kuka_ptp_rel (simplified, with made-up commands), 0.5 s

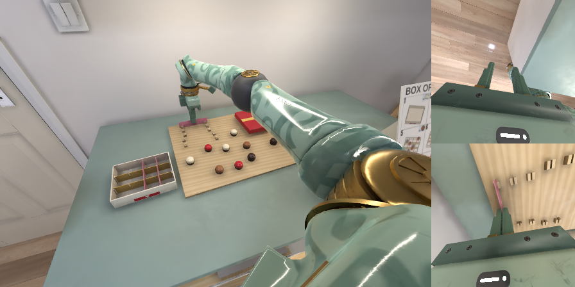R joints 104 34 -97 31 -115 102 -98, 675 -432 838, 1 1 -100, -89 45 0, 1. L joints 94 39 -70 97 131 -131 -103, 551 201 899, 0 -1 -100, -45 -89 1, 38. Torso joints 200. Base. Head -46 42. Camera 188 -61 1239, 51 -54 -67, -72 -69 0

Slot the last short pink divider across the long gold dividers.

R: PTP_REL {A1 7.03, A2 5.28, A3 -2.21, A4 18.74, A5 -1.41, A6 4.60, A7 -3.07}
L: PTP_REL {A1 -0.03, A2 0.00, A3 0.02, A4 -0.04, A5 -0.02, A6 0.01, A7 -0.05}
